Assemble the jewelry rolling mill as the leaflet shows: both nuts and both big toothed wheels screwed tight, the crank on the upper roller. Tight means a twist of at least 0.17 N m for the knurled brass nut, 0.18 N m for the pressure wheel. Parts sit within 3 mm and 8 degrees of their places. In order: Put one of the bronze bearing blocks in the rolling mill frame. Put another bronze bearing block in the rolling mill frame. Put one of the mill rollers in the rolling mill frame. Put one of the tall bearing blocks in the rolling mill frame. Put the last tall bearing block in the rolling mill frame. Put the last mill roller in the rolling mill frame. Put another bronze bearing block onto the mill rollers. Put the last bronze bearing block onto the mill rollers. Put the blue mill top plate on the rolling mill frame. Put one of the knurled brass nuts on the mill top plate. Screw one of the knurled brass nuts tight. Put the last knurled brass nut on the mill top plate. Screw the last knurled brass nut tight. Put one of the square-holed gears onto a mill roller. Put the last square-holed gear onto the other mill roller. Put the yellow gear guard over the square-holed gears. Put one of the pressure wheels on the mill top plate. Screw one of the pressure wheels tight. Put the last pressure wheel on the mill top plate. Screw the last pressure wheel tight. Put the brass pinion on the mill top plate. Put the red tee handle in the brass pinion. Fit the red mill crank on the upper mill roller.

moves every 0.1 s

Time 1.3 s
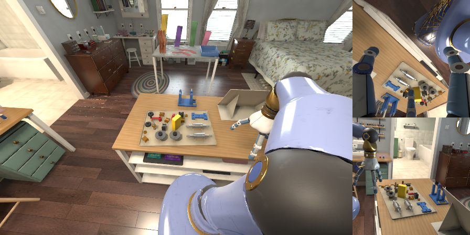C545 R580603318500600499402500482142t500418647i571541647m429541647e532532253

hold
R500497500
R500491500e500491500
R500483500e500482500
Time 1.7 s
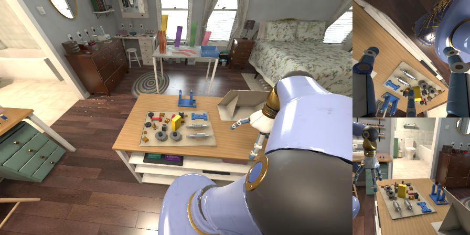C545 R580603318500600499402500482142t500418647i571541647m429541647e532533252

R500477500e500478500
R500475500e500479500
R500476500e500479500
R500478500e500479500
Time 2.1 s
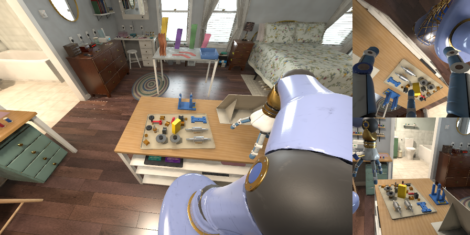C545 R580602318500600499402500482142t500418647i571541647m429541647e532533252

R500480500e500479500
R500482500e500479500
R500488500e500482501
hold
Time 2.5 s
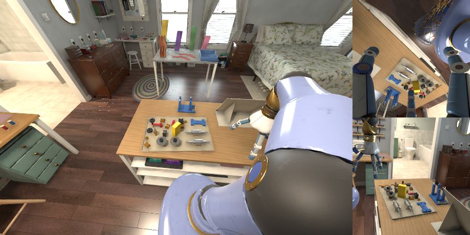C545 R580604318500600499402500482142t500418647i571541647m429541647e532532253

hold
hold
hold
hold
B500501500
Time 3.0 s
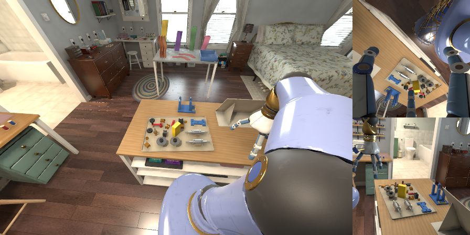C545 R580603318500600499402500482142t500418647i571541647m429541647e532532253

B501504499
B501509498
B502514496
B503519494
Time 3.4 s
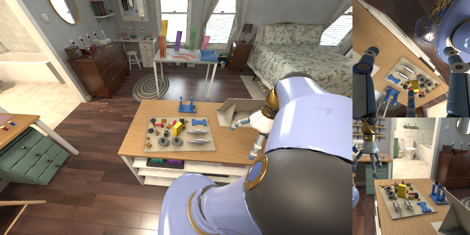C545 R580603318500600499402500482142t500418647i571541647m429541647e533532253

B504524493
B505530492
B506534491
B506538490
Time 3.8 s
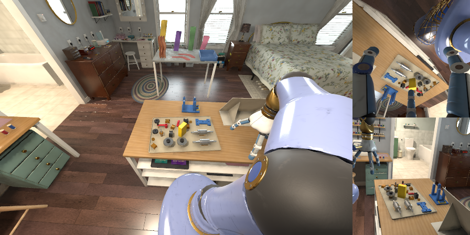C545 R580603318500600499402500482142t500418647i571541647m429541647e532532253

B507542489
B508546488
B508549486
B509552485
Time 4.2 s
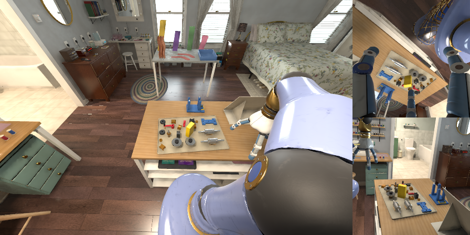C545 R580603317500600499402500482142t500418647i571541647m429541647e532532252

B509555485
B509556485
B510558485
B511559484
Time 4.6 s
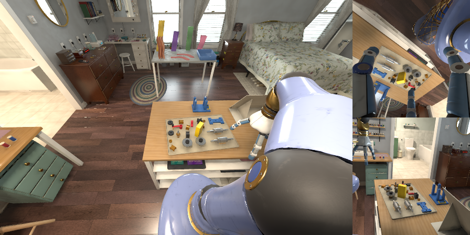C545 R580603318500600499402500482142t500418647i571541647m429541647e532532253

B510560484
B510560484
B510560484
B510558484
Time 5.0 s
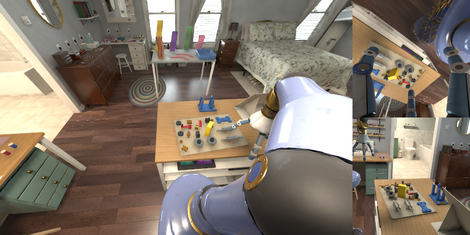C545 R580603318500600499402500482142t500418647i571541647m429541647e532532253

B510557484
B509555485
B509552486
B508549487
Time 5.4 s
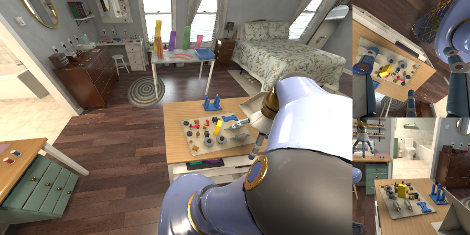C545 R580603318500600499402500482142t500418647i571541647m429541647e535532253

B508546487
B507544488
B506539490
B506534491
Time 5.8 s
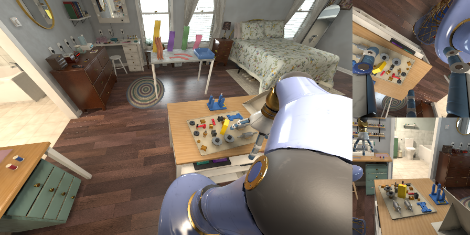C545 R580603318500600499402500482142t500418647i571541647m429541647e533532253

B505530492
B504525493
B503521494
B503515496
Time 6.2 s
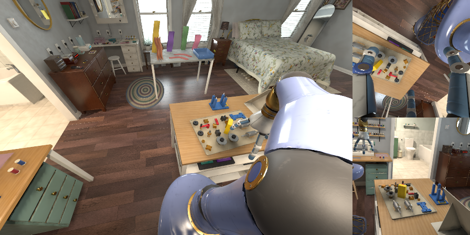C545 R580603318500600499402500482142t500418647i571541647m429541647e533532253

B502510497
hold
B500503496
B500507490
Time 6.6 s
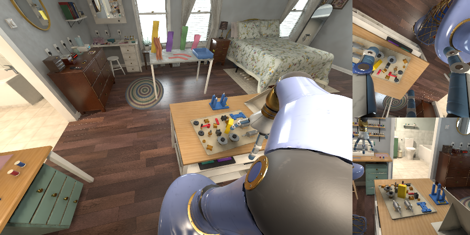C545 R580603318500600499402500482142t500418647i571541647m429541647e532532253

B500512481
B500517472
B501522463
B501528455
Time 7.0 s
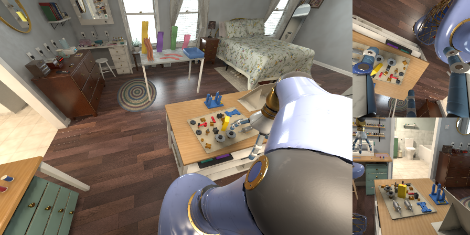C545 R580603318500600499402500482142t500418647i571541647m429541647e533532253

B501532448
B502537441
B503540435
B503544429
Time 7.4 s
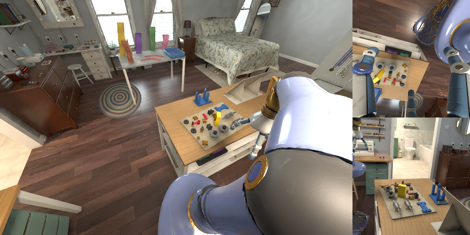C545 R580603318500600499402500482142t500418647i571541647m429541647e534532253

B503546426
B503548422
B504549419
B504550418
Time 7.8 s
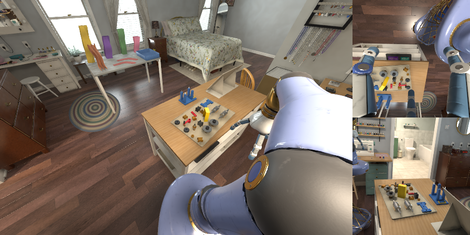C545 R580603318500600499402500482142t500418647i571541647m429541647e535532253

B504551417
B503551418
B503550420
B504548422
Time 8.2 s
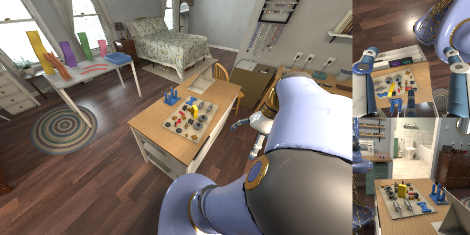C545 R580603318500600499402500482142t500418647i571541647m429541647e535532253

B504546426
B503543430
B502539436
B501536442
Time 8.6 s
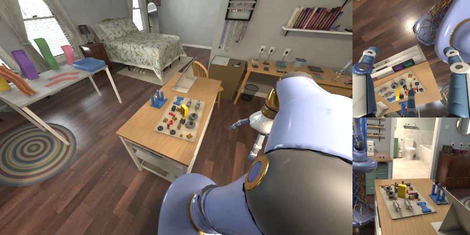C545 R580603318500600499402500482142t500418647i571541647m429541647e534532253

B501532449
B501527457
B501522465
B501516474
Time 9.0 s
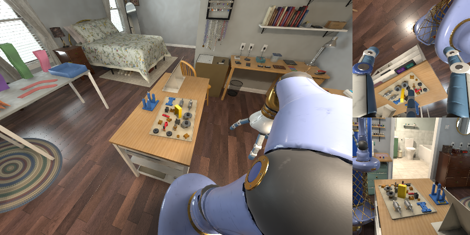C545 R580603318500600499402500482142t500418647i571541647m429541647e533532253

B500511482
B500505492
hold
hold
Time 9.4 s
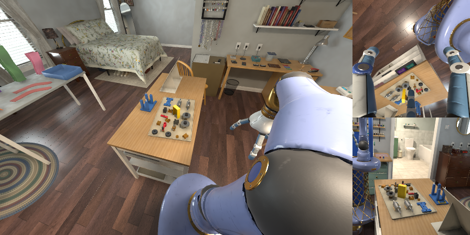C545 R580603317500600499402500482142t500418647i571541647m429541647e532532252

hold
hold
hold
hold
B500503495
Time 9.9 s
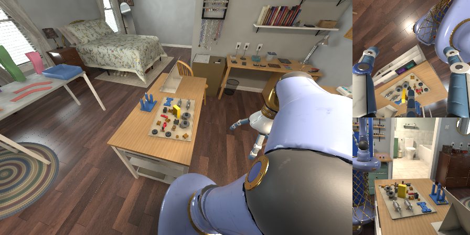C545 R580603318500600499402500482142t500418647i571541647m429541647e532532253

B499510482
B499519467
B499528453
B499534442
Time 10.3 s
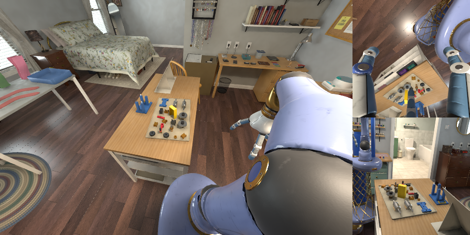C545 R580603317500600499402500482142t500418647i571541647m429541647e532532253

B500538434
B500540430
B500541430
B499539433
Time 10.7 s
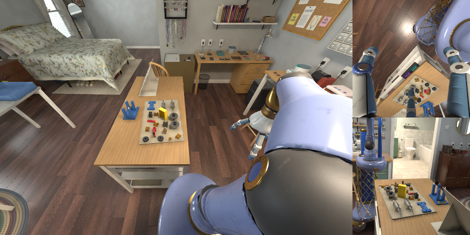C545 R580603318500600499402500482142t500418647i571541647m429541647e532532253

B499535440
B499528452
B500520465
B500511481
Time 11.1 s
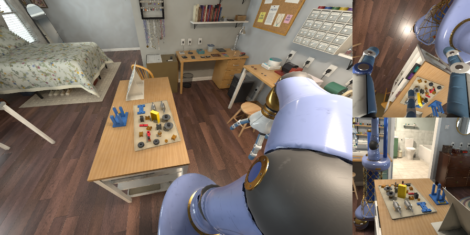C545 R580603318500600499402500482142t500418647i571541647m429541647e532532253

B500505493
B499504500
B500508501
B500513501
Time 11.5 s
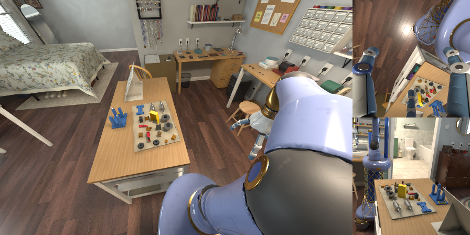C545 R580603317500600499402500482142t500418647i571541647m429541647e531532252

B500517501
B500521500
B500525500
B500529500
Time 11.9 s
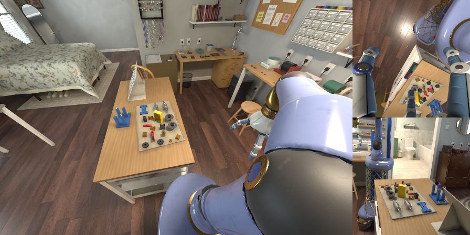C545 R580603317500600499402500482142t500418647i571541647m429541647e532532252

B500533500
B500537500
B500540501
B500543501
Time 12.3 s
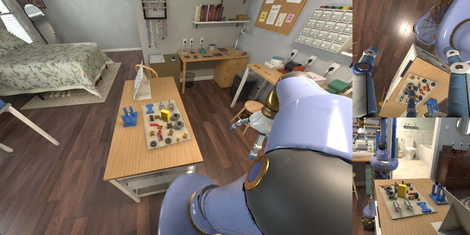C545 R580603318500600499402500482142t500418647i571541647m429541647e532532253

B500546500
B500549500
B500550500
B500552500
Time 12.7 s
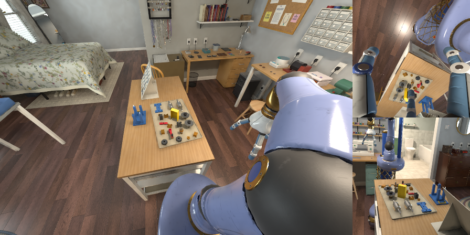C545 R580603318500600499402500482142t500418647i571541647m429541647e532532253

B500554501
B500555501
B500555500
B500556500
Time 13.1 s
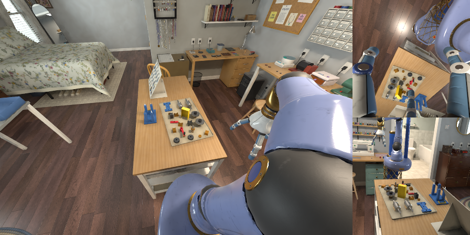C545 R580603318500600499402500482142t500418647i571541647m429541647e532532253

B500556500
B500556500
B500554501
B500553501
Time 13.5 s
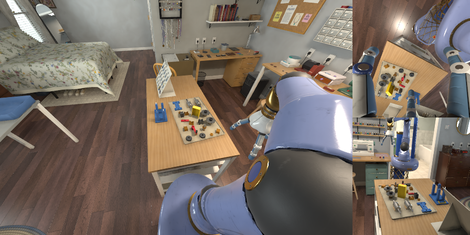C545 R580603318500600499402500482142t500418647i571541647m429541647e532532253

B500553500
B500551500
B500548500
B500546500
